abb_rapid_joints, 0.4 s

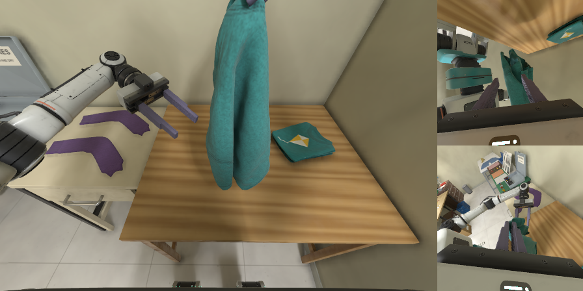R joints 101 40 -51 94 122 -84 -160, 421 -44 516, 9 78 -62, 79 -43 -43, 7. L joints 73 28 -62 52 137 -107 -90, 469 91 259, -55 -76 -33, 81 -59 0, 64. Torso joints 336. Base. Head 0 49. Camera 148 0 542, 66 0 -75, 0 -100 0
T_ROB_R: MoveAbsJ [101.2,39.7,-50.8,94.3,121.5,-84.4,-160.0], vmax, fine, tool0;
T_ROB_R: g_MoveTo 7.4;
T_ROB_L: MoveAbsJ [72.7,27.7,-61.9,52.1,137.0,-107.4,-90.3], vmax, fine, tool0;
T_ROB_L: g_MoveTo 64.0;
Set_torso [336.1];
Set_base [0.0,0.0,0.0];
Set_head [0.1,48.8];

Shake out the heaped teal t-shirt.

T_ROB_R: g_MoveTo 8.0;
T_ROB_L: MoveAbsJ [70.4,28.9,-64.0,60.3,138.2,-101.0,-88.6], vmax, fine, tool0;
T_ROB_L: g_MoveTo 54.0;
